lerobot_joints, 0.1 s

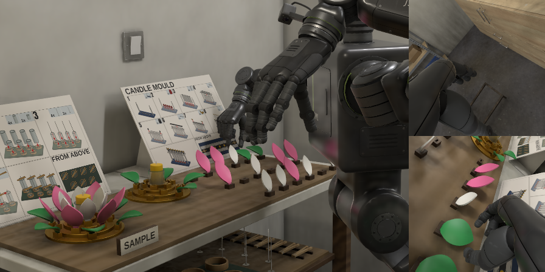R joints 116 111 -114 62 120 -89 -94, 173 -682 64, -2 2 -100, 70 71 0, 24, tips 15 20 124, 15 74 125, 6 43 74, -10 40 66, -21 39 60. L joints 66 119 -28 137 97 -86 57, 242 422 317, 0 0 -100, -87 -50 0, 96, tips 15 12 123, 21 -106 124, 4 -106 125, -13 -107 122, -28 -104 102. Torso joints 316. Base. Camera 436 1410 504, -8 -98 -19, -100 8 -3
{"right_j1.pos": 116.1, "right_j2.pos": 111.3, "right_j3.pos": -113.9, "right_j4.pos": 61.6, "right_j5.pos": 119.5, "right_j6.pos": -89.4, "right_j7.pos": -94.3, "right_grip.pos": 25, "right_thumb_x.pos": 14.8, "right_thumb_y.pos": 20.2, "right_thumb_z.pos": 124.0, "right_index_x.pos": 14.9, "right_index_y.pos": 74.2, "right_index_z.pos": 125.0, "right_middle_x.pos": 6.3, "right_middle_y.pos": 43.4, "right_middle_z.pos": 74.0, "right_ring_x.pos": -10.0, "right_ring_y.pos": 40.3, "right_ring_z.pos": 66.1, "right_little_x.pos": -21.3, "right_little_y.pos": 39.2, "right_little_z.pos": 59.8, "left_j1.pos": 65.8, "left_j2.pos": 118.8, "left_j3.pos": -28.0, "left_j4.pos": 136.7, "left_j5.pos": 96.5, "left_j6.pos": -86.0, "left_j7.pos": 56.5, "left_grip.pos": 100, "left_thumb_x.pos": 15.1, "left_thumb_y.pos": 12.0, "left_thumb_z.pos": 123.1, "left_index_x.pos": 21.1, "left_index_y.pos": -105.7, "left_index_z.pos": 124.2, "left_middle_x.pos": 4.0, "left_middle_y.pos": -106.2, "left_middle_z.pos": 125.3, "left_ring_x.pos": -12.5, "left_ring_y.pos": -106.9, "left_ring_z.pos": 121.5, "left_little_x.pos": -28.1, "left_little_y.pos": -104.4, "left_little_z.pos": 102.2, "t1.pos": 316.1, "forward.pos": 0.0, "left.pos": 0.0, "turn_left.pos": 0.0}

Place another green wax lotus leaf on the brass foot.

{"right_j1.pos": 116.7, "right_j2.pos": 111.7, "right_j3.pos": -116.7, "right_j4.pos": 62.0, "right_j5.pos": 120.0, "right_j6.pos": -87.2, "right_j7.pos": -95.6, "right_grip.pos": 25, "right_thumb_x.pos": 14.6, "right_thumb_y.pos": 20.1, "right_thumb_z.pos": 124.0, "right_index_x.pos": 14.7, "right_index_y.pos": 74.2, "right_index_z.pos": 125.0, "right_middle_x.pos": 6.3, "right_middle_y.pos": 43.4, "right_middle_z.pos": 74.1, "right_ring_x.pos": -10.0, "right_ring_y.pos": 40.2, "right_ring_z.pos": 66.1, "right_little_x.pos": -21.1, "right_little_y.pos": 39.3, "right_little_z.pos": 59.9, "left_j1.pos": 65.8, "left_j2.pos": 118.8, "left_j3.pos": -28.0, "left_j4.pos": 136.7, "left_j5.pos": 96.5, "left_j6.pos": -86.0, "left_j7.pos": 56.5, "left_grip.pos": 100, "left_thumb_x.pos": 15.1, "left_thumb_y.pos": 12.0, "left_thumb_z.pos": 123.1, "left_index_x.pos": 21.1, "left_index_y.pos": -105.7, "left_index_z.pos": 124.2, "left_middle_x.pos": 4.0, "left_middle_y.pos": -106.2, "left_middle_z.pos": 125.3, "left_ring_x.pos": -12.5, "left_ring_y.pos": -106.9, "left_ring_z.pos": 121.5, "left_little_x.pos": -28.1, "left_little_y.pos": -104.4, "left_little_z.pos": 102.2, "t1.pos": 316.1, "forward.pos": 0.0, "left.pos": 0.0, "turn_left.pos": 0.0}
